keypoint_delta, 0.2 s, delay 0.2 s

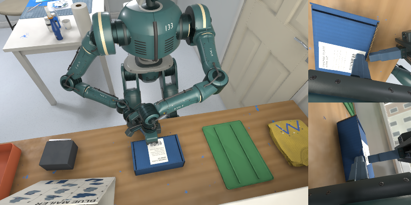R -27 780 409, 65 14 -74, 3 -99 -16, 0. L -17 752 371, 1 100 -2, -19 2 98, 0. Base. Camera 1576, 0 79 62, 100 0 0

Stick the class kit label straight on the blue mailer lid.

R545500510501501501501501501 L555495426500499505502499496 B500500500
